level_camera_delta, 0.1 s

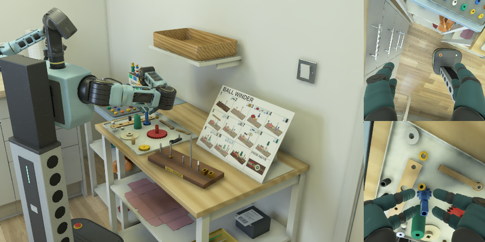R -170 766 1856, 0 100 0, 86 0 -51, 27, tips 19 -22 109, 19 21 109, -19 21 109, -19 -21 109. L -676 574 1992, 0 100 0, 81 0 -58, 112, tips 19 66 131, 19 -66 131, -19 -66 131, -19 66 131. Base. Camera 1620, 0 40 92, 100 0 0

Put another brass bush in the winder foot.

R500521500500500500501t500500500i500500500m500500499r500500499 L500500500500500500500 B500500500
